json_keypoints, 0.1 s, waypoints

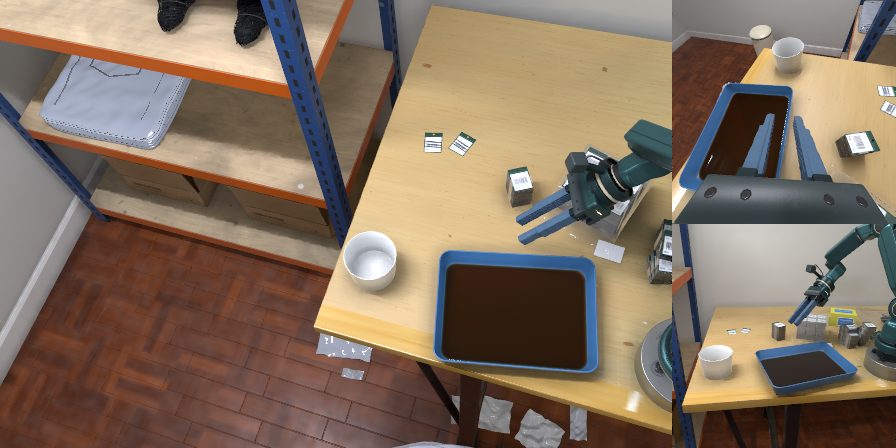R 289 116 122, 23 72 -66, 87 -45 -18, 28. Camera -128 490 1220, 47 -9 -88, -43 -89 -14
{"arm": {"points": [261.6, 30.3, 200.5, 268.6, 127.1, 126.0, 310.4, 105.6, 117.3]}}

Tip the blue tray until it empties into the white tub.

{"arm": {"points": [263.5, 32.4, 174.7, 277.1, 130.5, 102.9, 316.4, 105.6, 92.2]}}
